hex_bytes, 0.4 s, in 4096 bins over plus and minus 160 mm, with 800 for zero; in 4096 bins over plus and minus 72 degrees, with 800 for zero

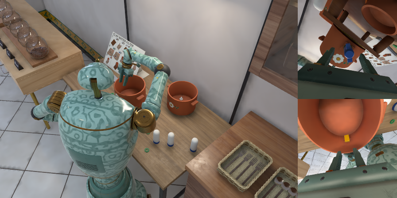R -189 1124 1245, -27 94 -22, 63 0 -78, 36. L -274 1284 1174, 77 0 63, -58 41 70, 78. Base. Camera 1429, -1 72 70, 100 1 0

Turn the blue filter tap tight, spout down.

800800800800800800ACF8038007F97FF7F47ECA8A800800800
